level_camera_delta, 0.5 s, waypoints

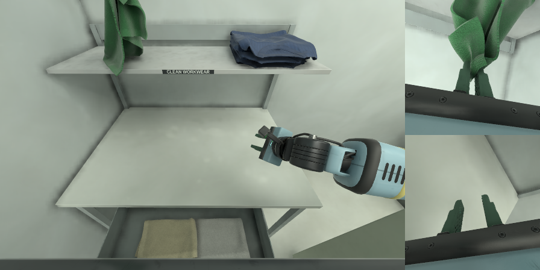R 206 393 386, -23 59 78, 37 -69 63, 34. L -244 -75 583, -10 51 85, -99 0 -12, 10. Base. Head 0 43. Camera 1416, 0 68 73, 100 0 0

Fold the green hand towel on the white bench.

R489463495505504528504 L532482476500500500496 B500500500
